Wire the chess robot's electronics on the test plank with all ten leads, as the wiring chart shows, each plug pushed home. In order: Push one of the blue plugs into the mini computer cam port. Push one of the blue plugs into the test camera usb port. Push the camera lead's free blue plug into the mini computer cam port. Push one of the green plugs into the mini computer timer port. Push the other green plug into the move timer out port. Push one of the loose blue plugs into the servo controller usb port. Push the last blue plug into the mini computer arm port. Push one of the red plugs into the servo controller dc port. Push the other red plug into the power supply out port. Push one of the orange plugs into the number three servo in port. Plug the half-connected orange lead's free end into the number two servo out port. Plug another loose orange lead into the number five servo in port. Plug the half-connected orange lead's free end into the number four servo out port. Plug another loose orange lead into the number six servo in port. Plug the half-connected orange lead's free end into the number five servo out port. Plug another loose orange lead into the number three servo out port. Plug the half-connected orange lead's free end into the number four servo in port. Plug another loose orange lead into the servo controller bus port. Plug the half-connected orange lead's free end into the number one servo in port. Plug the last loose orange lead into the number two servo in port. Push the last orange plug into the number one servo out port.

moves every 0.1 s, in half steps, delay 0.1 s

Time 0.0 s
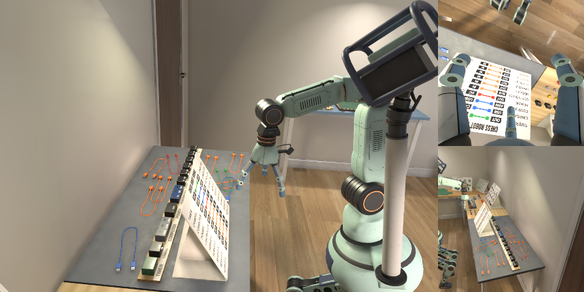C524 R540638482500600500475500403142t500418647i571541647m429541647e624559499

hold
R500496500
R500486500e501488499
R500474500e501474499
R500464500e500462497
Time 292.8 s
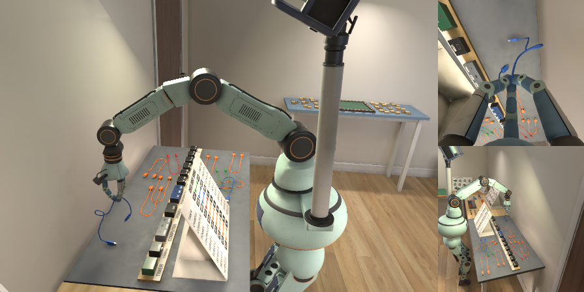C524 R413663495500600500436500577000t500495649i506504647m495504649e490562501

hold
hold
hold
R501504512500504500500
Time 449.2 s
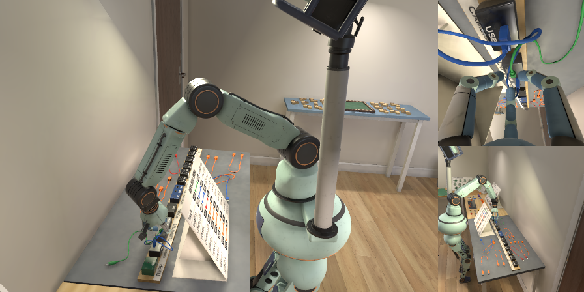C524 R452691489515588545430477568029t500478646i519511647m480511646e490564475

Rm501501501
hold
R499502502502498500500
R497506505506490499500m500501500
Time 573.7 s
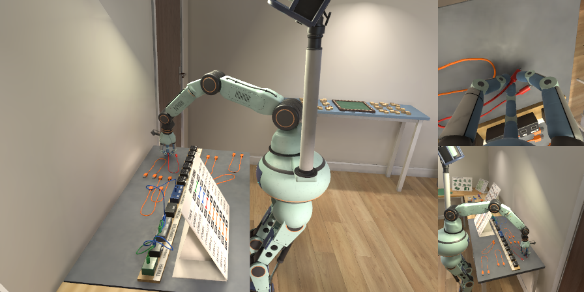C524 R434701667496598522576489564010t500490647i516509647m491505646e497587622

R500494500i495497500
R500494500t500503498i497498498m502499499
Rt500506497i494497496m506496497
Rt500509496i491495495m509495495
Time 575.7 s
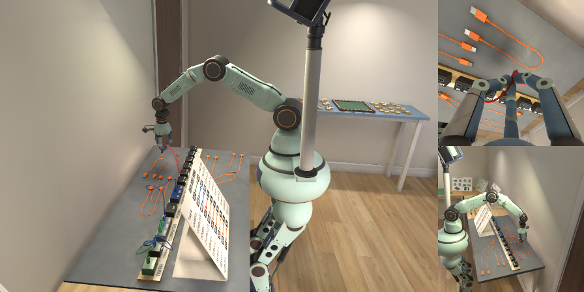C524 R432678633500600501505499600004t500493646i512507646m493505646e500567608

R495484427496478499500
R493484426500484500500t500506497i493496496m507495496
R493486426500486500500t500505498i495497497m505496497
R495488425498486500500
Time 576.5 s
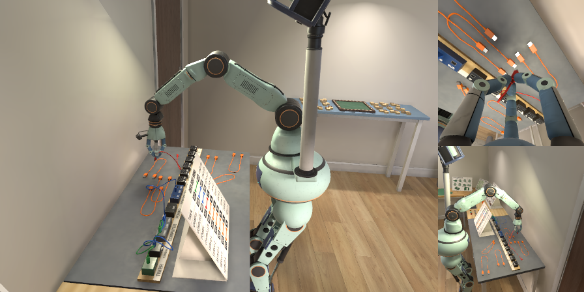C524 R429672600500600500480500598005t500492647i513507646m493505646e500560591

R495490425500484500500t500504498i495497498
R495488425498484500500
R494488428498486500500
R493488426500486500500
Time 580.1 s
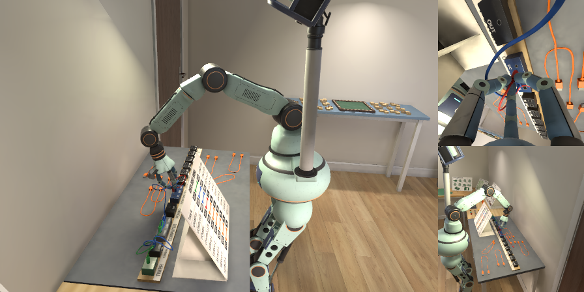C524 R455685553535593504446517583005t500492647i513507646m492505646e496570565

hold
R502500500m503497498
R503504497t500503499i497498499
R505508495
R503510495m503498498
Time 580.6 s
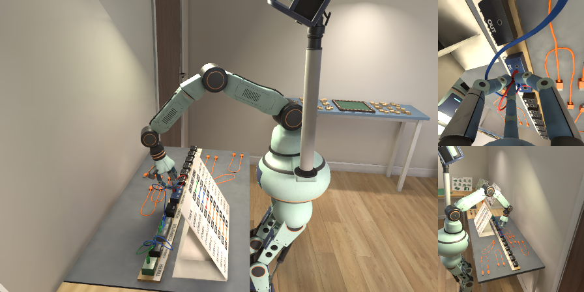C524 R456686553535593504446517583005t500492647i513508646m492505647e496570565

R501510498
R500508500t500503499i498499499m502498499
R500506500t500502499
R500506500
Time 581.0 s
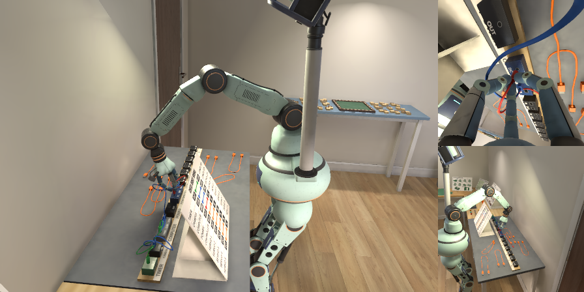C524 R456688553535593504446517583006t500492647i513508647m492505647e496571565

Rm502498499
hold
R500502500i499499499
Rm501499499
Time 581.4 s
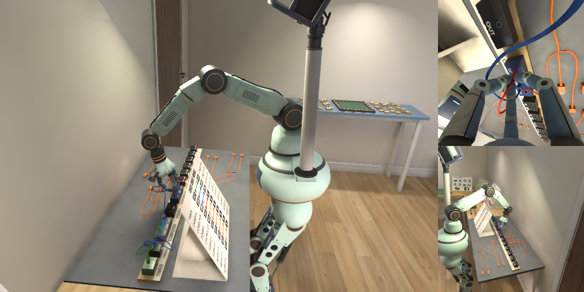C524 R456688553535593504446517583006t500492647i513508647m492505647e496571565

hold
R500502500499500502500
R502502500498500509500t500503499i497498499m503498499
R502504501499500513500t500504498i496497498m505497498
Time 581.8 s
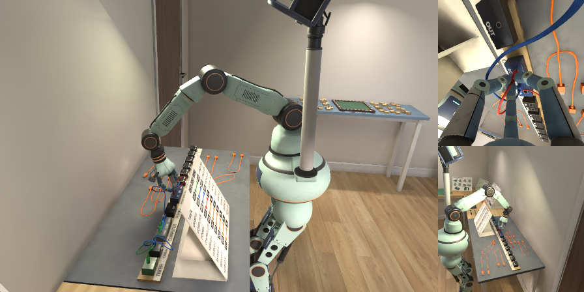C524 R456688553534594503446516583006t500492647i513508646m492505646e496570565

R502504501499500515500i495497498
R502506500499500515500i496498499m504497498
R502506500499500513500t500503499i497498499m503498499
R502506500498500511500i498499499
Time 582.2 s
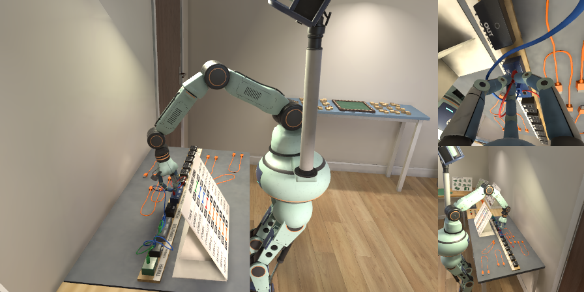C524 R456689553524597503445511583005t500493647i513507646m492505646e499565565

Rt500502499m502499499
R500506500499500502500
Ri498499499
hold
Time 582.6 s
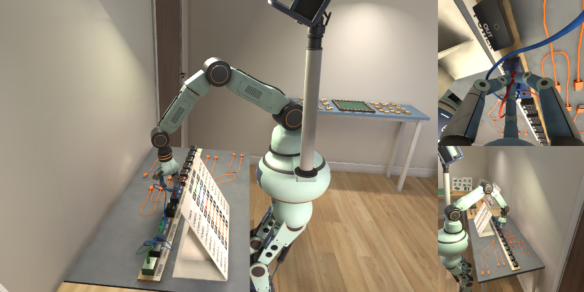C524 R456689553520598502445510583005t500492647i513508646m492505646e499563565

Rt500503499i497498499m503498499
R500506498500500502500i496498498m504498498
R500508498
R500508500499500504500i497498499m503498499
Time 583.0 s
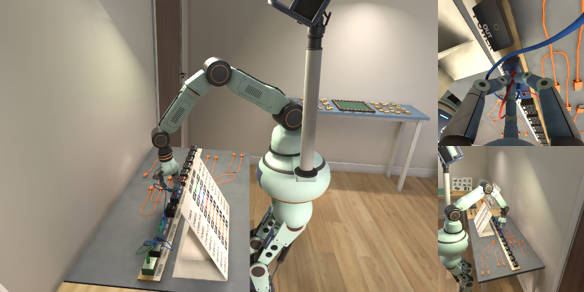C524 R456689552520598502444509583005t500492647i513507646m492504646e500563565

R500510500499500504500
R500510500499500504500
R500512500499500504500t500502499i498499499m502499499
R500514500499500504500
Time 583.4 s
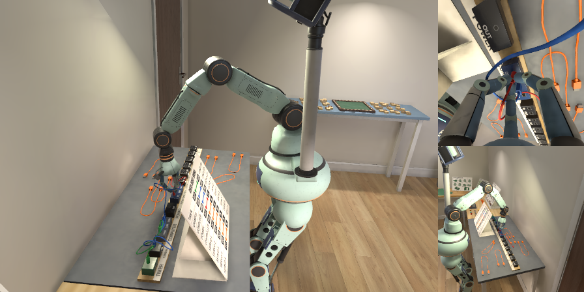C524 R456690552516599501444508583005t500492647i513507647m492504646e500562565

hold
Rt500503499m503499499
Rt500505498i495497498m506497498
R500512500t500506498i493496497m507496497
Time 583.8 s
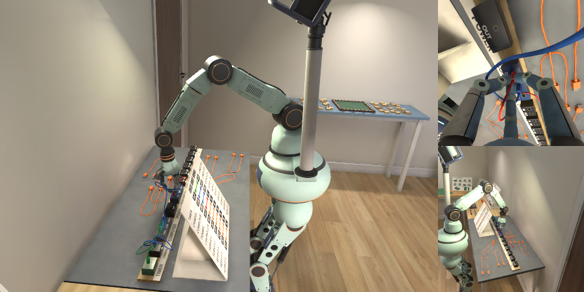C524 R457690552515599501444508583005t500492647i513507647m492504646e500562565

hold
Ri494497497m506497497
Rt500504498i496497498m505498498
R498508500t500503498i497498498m504498498
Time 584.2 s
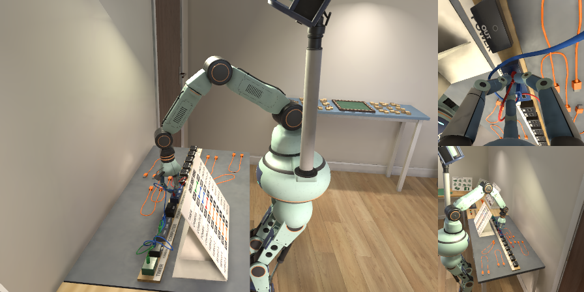C524 R457690552515599501444508583004t500493647i512507647m492504646e500562565

Rt500503499m503499499
Ri498498499
Rt500503499
Rt500502499i498499499m502499499
R500508500i498499499
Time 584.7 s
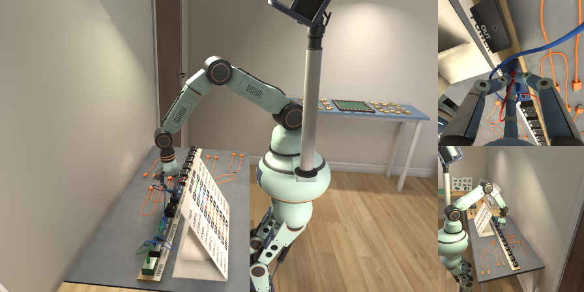C524 R456691553515599501444508583005t500492647i513508647m492504646e500562565

R500510500
Ri499499499
R500510500i498498499
Rt500503499i497498499m504498499
Rt500504498i495497498m505497498
hold
Ri496497498
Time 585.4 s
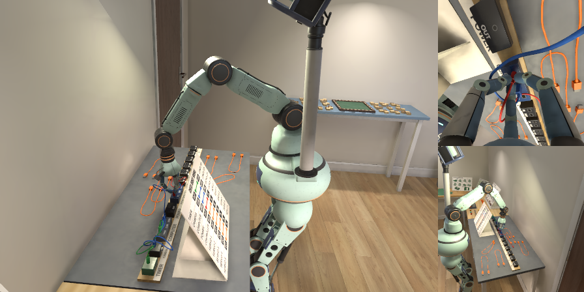C524 R457691553515599501444508583005t500493646i513508647m492504646e500562565

Rt500503499m504498498
R500506500t500500499i497498499m502499499
R500502500500500502500t500496500i499499500m498501500
R500496500500500510500t500494500m496503500
R500488500498498519500t500494501m496503501
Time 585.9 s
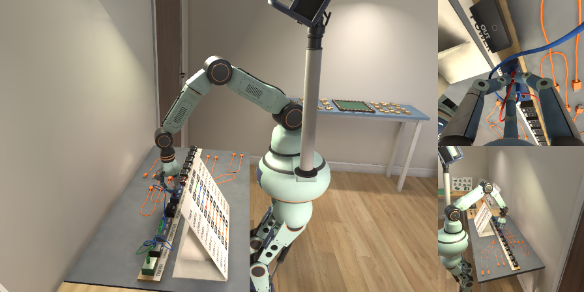C524 R456690553514599501444507583007t500490646i513507647m491504646e501561565

R502486501497498521500m496503501
R502490501496500517500t500499500
R502496501498500509500m497501501
R500498500
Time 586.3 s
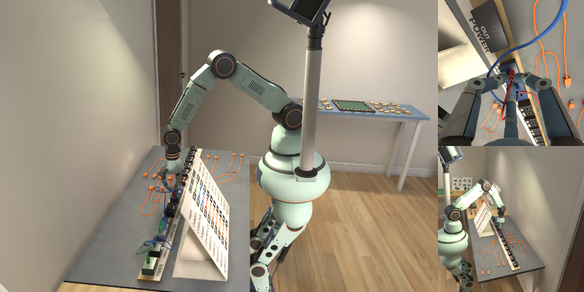C524 R456688553500600499443501582012t500486647i512507647m488507646e505555566

hold
hold
hold
Rt500503500i497498500m502498500
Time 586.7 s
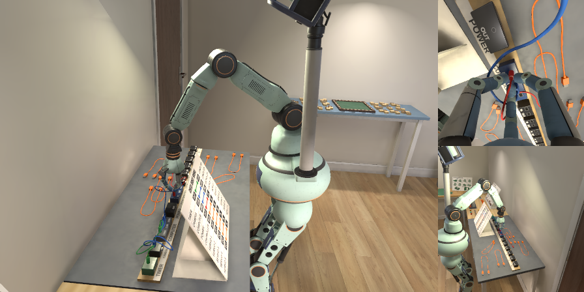C524 R456688553500600499443501582012t500486646i512507647m488508647e505555566

Rt500503499i496498498m504497498
R500502500t500507497i491495495m509494495
Rt500510495i487492492m514492492
hold
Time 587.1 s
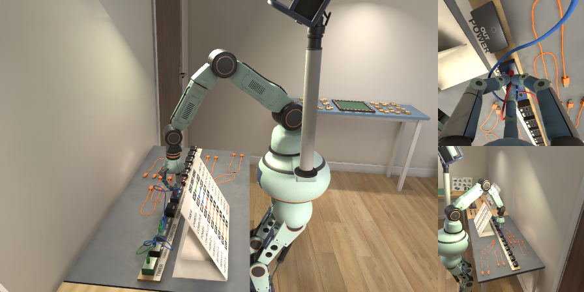C524 R456688553500600499443501582001t500491645i507504644m492504645e505555566

R500502500
Rt500504498i494497497m506497497
R500504500t500502500i497499499m503499499
R500508500t500502499i496498498m504498498
R500510500
R502510500t500503499
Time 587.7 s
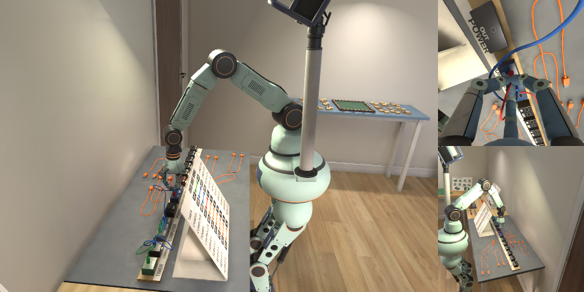C524 R456689553500600499443500582001t500491645i507504645m492504645e504556566

R502512500
R500514500500500500500
R500516500
R500516500
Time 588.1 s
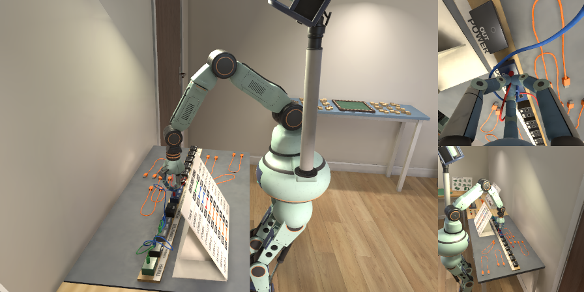C524 R456689553500600499443500582001t500491645i507504644m492504644e504556566

R500516500
Rt500504498i495497498m506497498
Ri494496497
Rt500505498i493496497m508496497
Rt500506497i492495496m508496496
R502514500t500502499i495498498m505498498
R502512500t500494501i504503501m496503501
R500510500t500487502i511507503m489507503
R500506500t500486502i513508503m487508503
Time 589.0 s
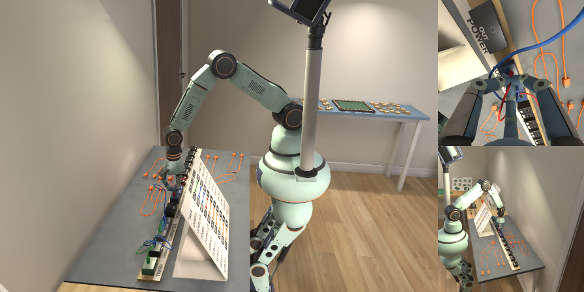C524 R456690553500600499443500582005t500489645i508505644m491505644e504557566

R498496500t500491501i511506502m488507502
R500490500i505503500m491506501
R498480500m492504501
R496468501t500499500
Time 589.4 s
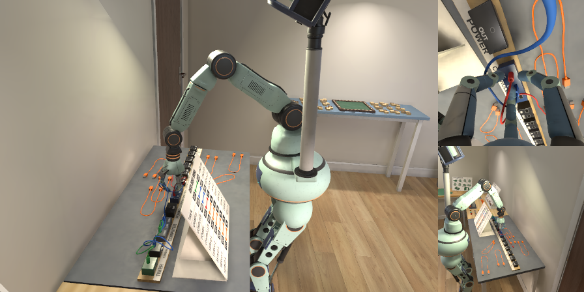C524 R456689553500600499443500582029t500477647i520512647m481512646e505555566

R490456502m495502501
R484446504m498501501
R473444506m503498500
R465448508m504498500
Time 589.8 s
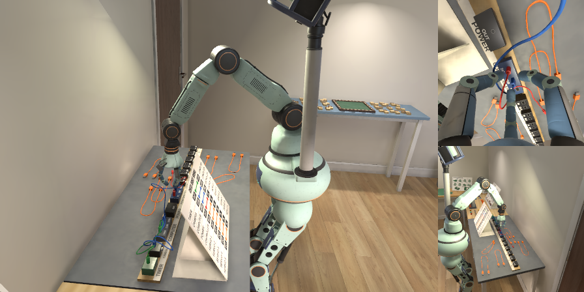C524 R453678553500600499443500582034t500477647i520512646m476514647e508550568

R473466508t500501500
Rm502499500
hold
hold
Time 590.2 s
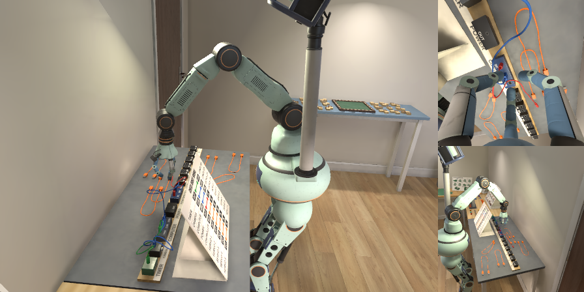C524 R449672555500600499443501582030t500477647i520512646m480512647e509549569

hold
hold
hold
hold
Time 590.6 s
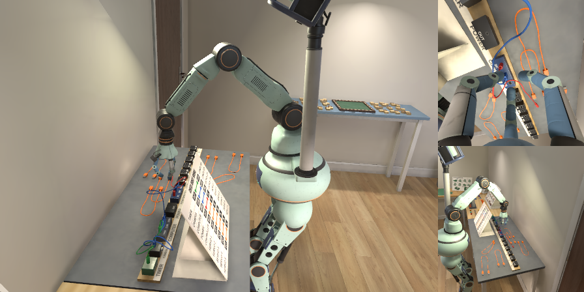C524 R449673555500600499443500582030t500478647i520512646m480512647e509549569

Rt500505501i504502500m503498501
hold
Rt500506500i504502500m503498500
Ri505503500m505497499
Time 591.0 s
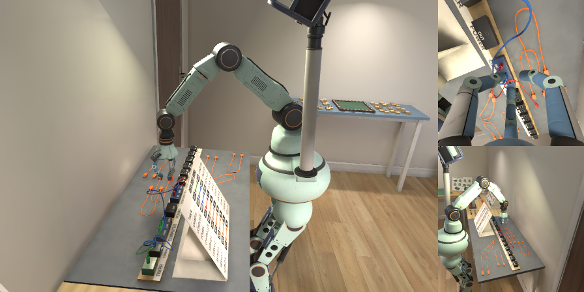C524 R449673555500600499443500582028t500482648i523513646m482510648e509549569

Rt500502499
hold
hold
hold
